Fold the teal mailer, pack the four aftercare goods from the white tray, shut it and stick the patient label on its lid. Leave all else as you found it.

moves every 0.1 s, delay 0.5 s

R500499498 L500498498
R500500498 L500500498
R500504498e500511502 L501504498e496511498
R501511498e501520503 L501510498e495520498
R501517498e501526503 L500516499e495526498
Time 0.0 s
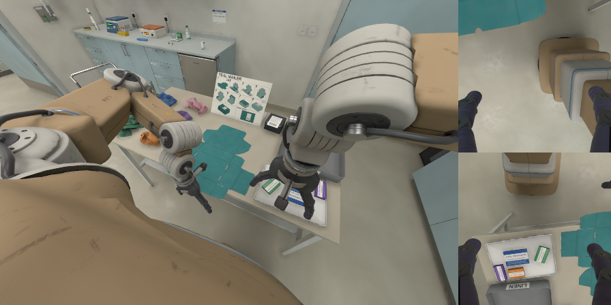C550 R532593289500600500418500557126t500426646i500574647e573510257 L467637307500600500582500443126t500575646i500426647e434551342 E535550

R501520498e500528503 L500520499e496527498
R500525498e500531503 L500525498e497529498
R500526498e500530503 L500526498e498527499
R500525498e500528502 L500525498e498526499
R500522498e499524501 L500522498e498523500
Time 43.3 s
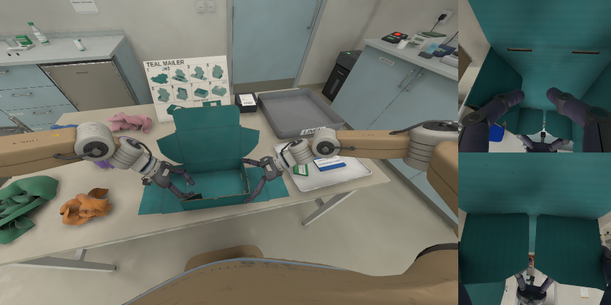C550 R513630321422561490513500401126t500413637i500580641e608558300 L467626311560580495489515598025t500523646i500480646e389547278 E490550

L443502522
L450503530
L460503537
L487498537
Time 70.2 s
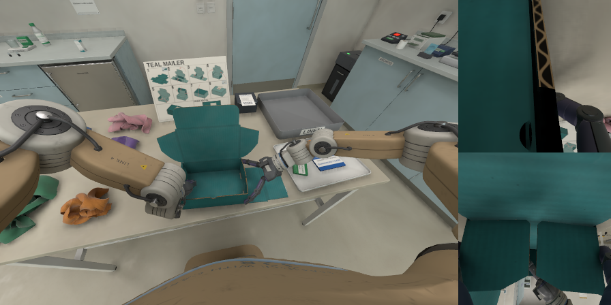C550 R513632322422562489514500401126t500412637i500582641e607559301 L457635324493576565400497492005t500513646i500492645e427543292 E490550

L500500499e505502500
L500503499503500500500e506505499
R499499499 L499506498503500500500
L499507498504500500500
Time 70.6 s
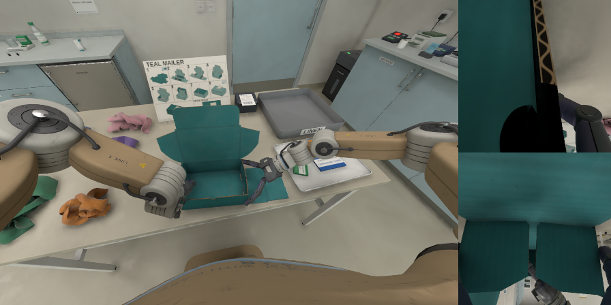C550 R513632321422561489514500401126t500410636i500583640e608559300 L457634323492576564400497491004t500512646i500490646e427542291 E490550

L499510499505500500500
L499512499506500501500
L498513500
L498514501507499501500
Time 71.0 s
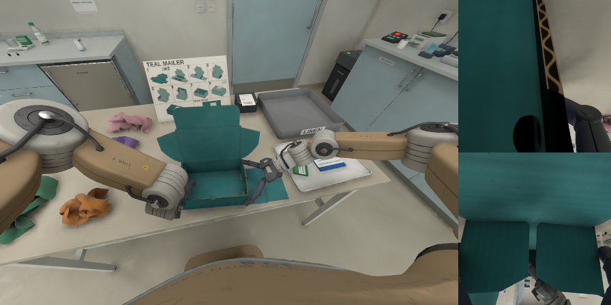C550 R513632321422561489514500401126t500410636i500583640e608559300 L457635323492575566400497491004t500512646i500491646e428543291 E490550

hold
Ri500499501 L498513500507500500500
hold
Rt500501501
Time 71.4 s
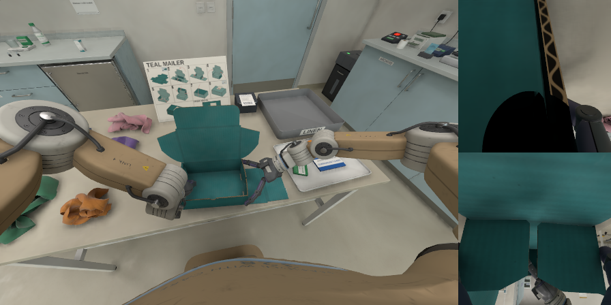C550 R513632321422561489514500401126t500410636i500584640e607559301 L457636324492575566400496491004t500512646i500491646e428544292 E490550

Rt500504503i500494503
Rt500503502i500495502
Ri500496502
Rt500501501i500498501
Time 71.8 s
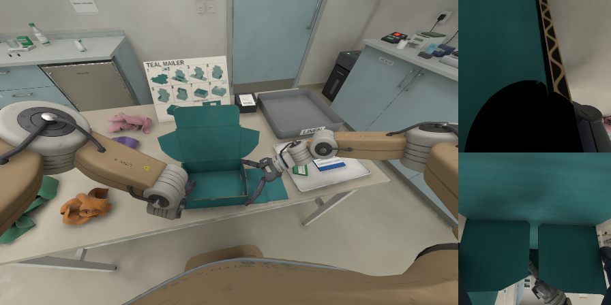C550 R512632321422561489514500401126t500410636i500585640e607560301 L457636324492575566400497491004t500512646i500491645e428544292 E490550

Ri500499501 L497512500t500491496i500511496
R499499498t500501500i500499500 L497508501506499500500t500489495i500513494
Rt500499499i500500499 L497504501503499500500
Rt500497497i500503497 L497500501501500500500t500490496i500512495
R501497498t500495496i500506496 L496496501500500500500t500491496i500512495
R509492499t500494495i500509495 L489496500
R519485500t500497498i500508496 L483497497i500512495e476505498
R528479501499502499500i500505497 L478498495e466510495
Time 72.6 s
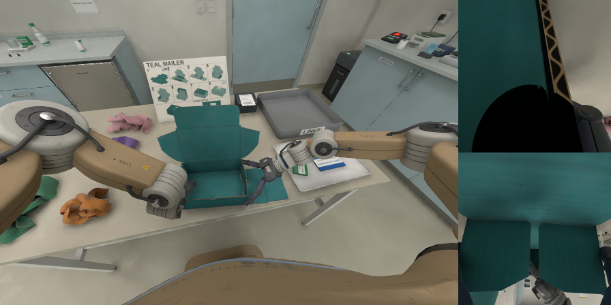C550 R513632321422561489514500401126t500411636i500584640e607559301 L457636324492576565400497491004t500512646i500491646e427543292 E490550

R532476502497504499500t500505504i500492505 L478498496t500494497i500509496e465510493
R526481502494508499500t500512509i500489507 L486499497t500498499i500503499
R518487502492511498500t500512509i500489508 L494497498500500500500t500501500i500499500
R514490501491513497500t500511508i500488508 L499488497496500498500t500503500i500497500
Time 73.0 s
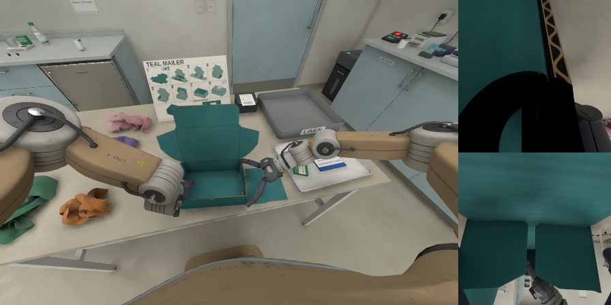C551 R515630320422562489514500401126t500405632i500591635e611557298 L454635323492577564400497491004t500512646i500491646e422542291 E490550

R513491501492513497500t500511507i500488507 L500476496492500496500t500500499i500499500
R511491500492513498500t500510504i500487504 L500464493488500494500t500502500i500498500
R510491500491513498500t500509503i500487502 L500456491485500494500t500505500i500494500
R511492500491514498500t500507501i500487501 L499453491484501493500t500509500i500490500e474457485
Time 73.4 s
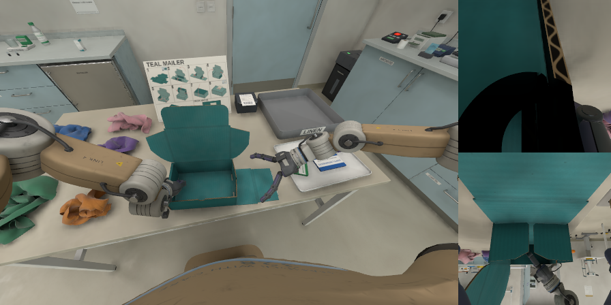C550 R526622322422562491508496400126t500410636i500588638e619552294 L447635323492576564400497491005t500513646i500491646e413545289 E490550

R511493501491514498500i500488500 L502456493483501492500t500504500i500493500
R510495501491514498500t500505500i500489500 L520472502480502490500
R509497500492514498500t500509500i500489500 L539492511478503488500
R509500500492514499500t500510500i500489500 L549507516478504487500t500496499i500507498
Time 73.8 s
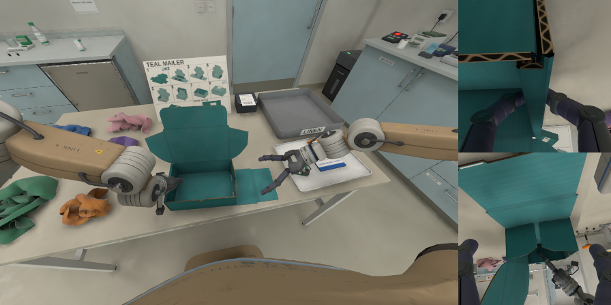C550 R532619323423564498488483402126t500425645i500574646e624550289 L447626321495583556400501491009t500515646i500488646e407536288 E490550

R509500499492514499500t500509500i500489500 L546518515481504488500t500498500i500502500
R507503498492514500500t500508500i500489500 L528534508488503492500t500495498i500507498
R505506497493515501500t500508500i500489500 L510545502t500501500i500498501e515532506
R504507497493515501500t500508500i500488500 L500543499t500501501i500498501e508526503
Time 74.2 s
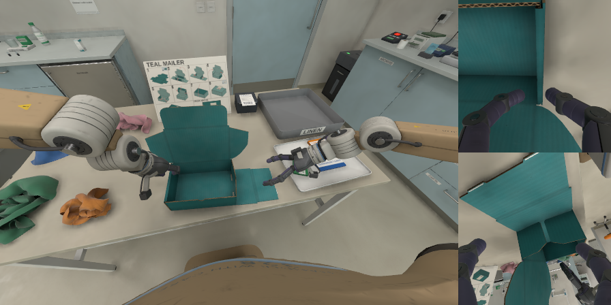C550 R537616324425566505468471409108t500433647i500558647e628548285 L450611319506594535401509491024t500521646i500480646e400522283 E490550

R505508497493515501500t500509500i500488500 L498535498
R505509497493514501500t500509500i500488500 L499527498
R505511497493514501500t500509499i500494499 L499522498
R504511497493514502500t500509499i500495499 L499512499
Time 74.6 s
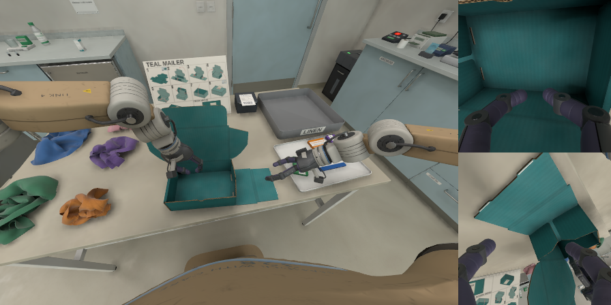C550 R540617324428568512450462422083t500445647i500545647e630548281 L468619324521597508403522492017t500518645i500484645e411531289 E490550

R504510498494514502500t500512500i500497500 Lt500504502
R504508499495511501500t500512500 Lt500507504
R503506499496508500500t500502499i500495499 Lt500508504
R502505499497507500500t500509497i500483495 Lt500509505
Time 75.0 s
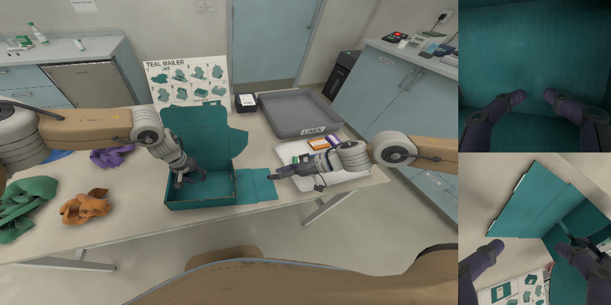C550 R543621323430569520436454439058t500456647i500531647e632549278 L469634324522597507403523492019t500518646i500482646e414541290 E490550

R501504498498506501500t500504499i500495499 Lt500510505
R501502499499504501500t500510498i500490497 Lt500511506
Rt500499502i500510503 Lt500512506
Lt500513506
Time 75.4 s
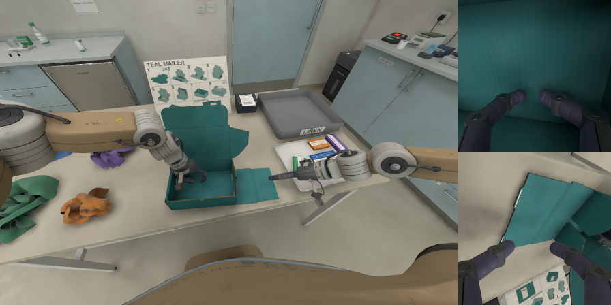C550 R545626323433569527427447456040t500470646i500526647e632551277 L468636325521597507403522492014t500513643i500482646e415542291 E490550

Lt500513506
L501509499t500514506
R498498502 L500510501t500515506 B498500500
R498498506 L500510505t500515506 B494500500
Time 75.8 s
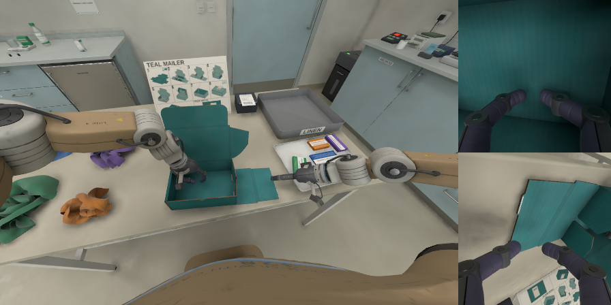C550 R546628323435570530424445465020t500478644i500515644e632551276 L468635325521597507403522492015t500514644i500482646e415541291 E490550

R498499508 L499510508t500516506 B491500500
R498499508 L499510508t500517506 B490500500
R498499507 L499511507t500517506 B492500500
R498498504 L499511504 B495500500
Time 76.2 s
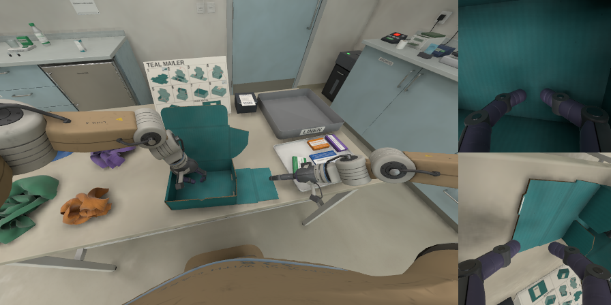C550 R546628323435570530424445465034t500474646i500525647e632551276 L468635325521597507403522492016t500515644i500482646e415541291 E490550

R498498501 Lt500518505
hold
hold
hold
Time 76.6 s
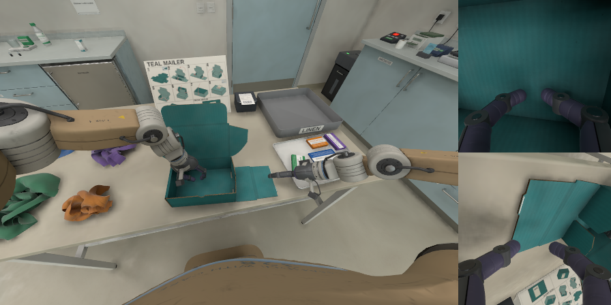C550 R545628327435570530424445464034t500474646i500525647e631552278 L468635329521597507403522492017t500516645i500482646e417541291 E490550

R499504499 L499499499500500500500
R498510499500501500500
R498512498
R498511496500501499500 L497503498t500510502
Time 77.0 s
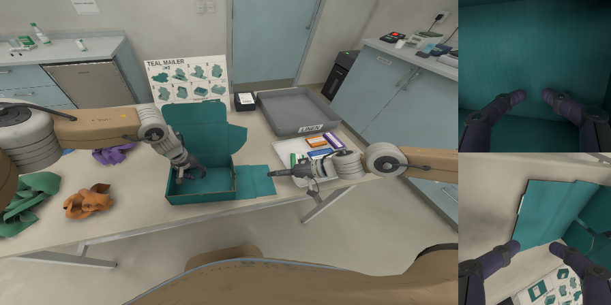C550 R545628328435570530424445464034t500474646i500525647e631552279 L468635330521597507403522492017t500517645i500482646e417541291 E490550

R498506497 Lt500509502
Lt500508502
R495500498 Lt500507501
R491499497t500498500 Lt500506501
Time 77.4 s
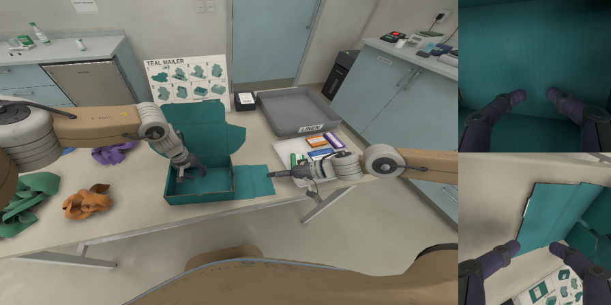C550 R544631327435570530424445465034t500474646i500525647e630554279 L468634329521598507403521492024t500523648i500482646e417541291 E490550

R488498496 Lt500505501
R489498496 Lt500504501
R493499498
R496499498 Lt500503501
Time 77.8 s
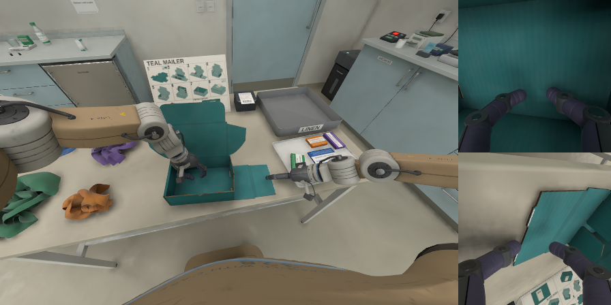C550 R544633327436570531424446466033t500475646i500525647e629555279 L468634329521598507403522492023t500523648i500482646e417541291 E490550

R496496498
R496492499t500501501 Lt500502501
R496489499 Lt500501501
R496487499t500504500
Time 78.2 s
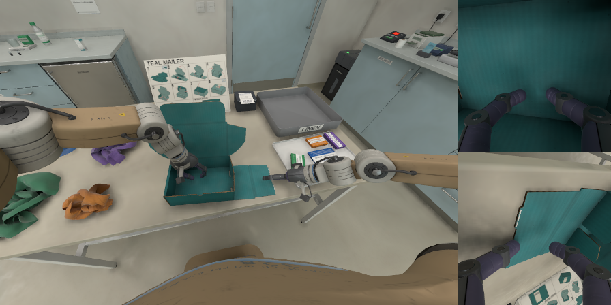C550 R540633326436570531423446466036t500473646i500525647e628556281 L468634329521598507403521492023t500522647i500482646e417541291 E490550

R494484499t500506499 Lt500501501
R492481499t500507499 Lt500501501
R488480498t500508499 Lt500500501
R485479498t500509498
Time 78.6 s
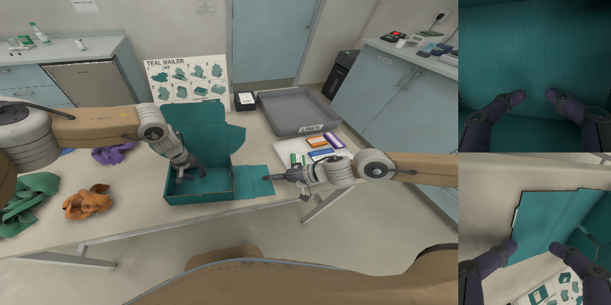C550 R540631326436571531423446466039t500470647i500525647e628555281 L468634329521598507403521492022t500521647i500482646e417541291 E490550

R482479498t500510498 Lt500499500
R484482498t500510498
R498491499t500509498 Lt500499499
R514502501t500504499i500498500 Lt500499500
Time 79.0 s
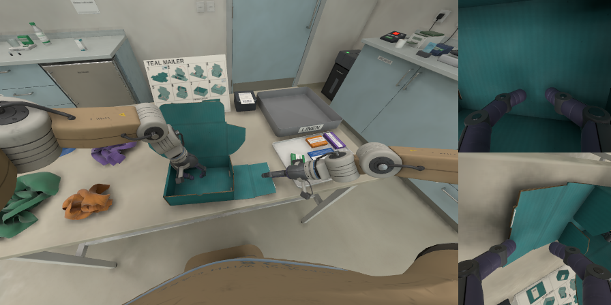C550 R539626326437571531423446466040t500469647i500525647e629553281 L467634329521598507403521492022t500521647i500482646e417541291 E490550

R524517502t500498501
R523528502t500498501
R516532502t500503499i500494498
R509528501t500502500i500496500
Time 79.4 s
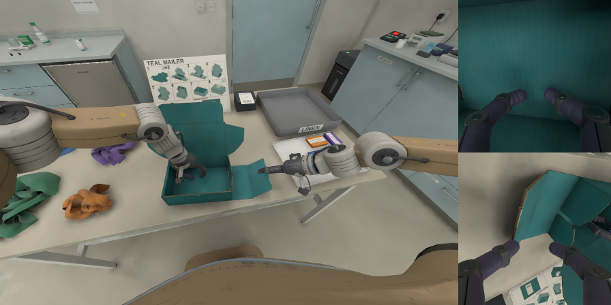C550 R533618325436571531423446466032t500477646i500525647e628552283 L467634329521598507403521492020t500519646i500482646e417541291 E490550

R498512500t500503500i500495499
R490496499t500502501i500497501e495500508
R486484499499501500500t500502500i500497499
R487480500497502500500t500506498i500491497 Lt500502500
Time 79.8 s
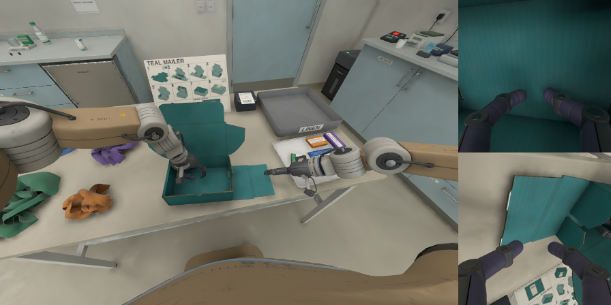C550 R541625326436570531424445466029t500478646i500524647e630552279 L468634329521598507403521492019t500518646i500482646e417541291 E490550

R488485500490506498500t500501500i500498500 Lt500503500
R488492502484510497500t500504499i500494499 Lt500503501
R488496502484511497500t500502501i500499502 Lt500503501
R490497501487509496500t500500501i500500501
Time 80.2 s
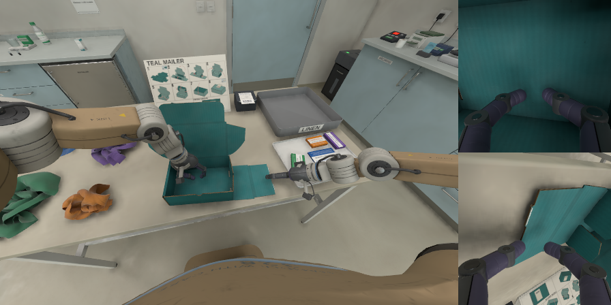C550 R542631327436570531424445466021t500481646i500519646e629555279 L468634329521598507403521492018t500517646i500482646e417541290 E490550

R492497500492505495500t500504499i500494498
R493496499497502495500t500504501i500496501
R495497499i500497501 Lt500504501
Rt500503501i500498502 Lt500504502
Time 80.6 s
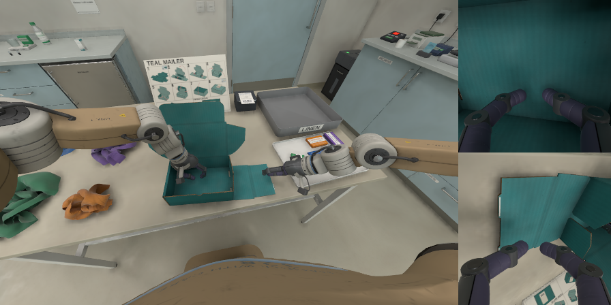C550 R536626327440576525420443483011t500485645i500513645e624553287 L468634329521598507403522492018t500517645i500482646e417541290 E490550

Rt500505500i500496500
R499497498t500502499i500498499
R496490498500500498500t500506498i500492497
R493483499500500496500t500510495i500486493
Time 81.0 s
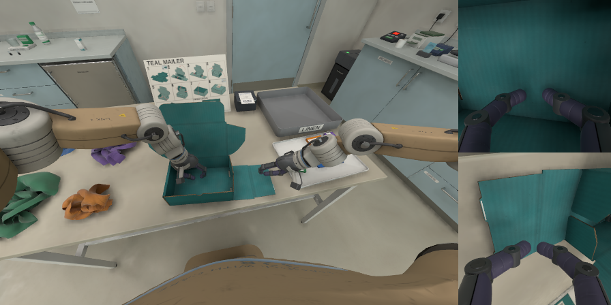C550 R534625327446582522416446493003t500489646i500509646e620552292 L468634329521598507403522492018t500518645i500482646e417541290 E490550

R487477498501499494500t500513494i500481491
R483474497501500493500t500506498i500490496
R477472497501500490500t500501499i500497499e462476531 Lt500504501
R472472497501500488500
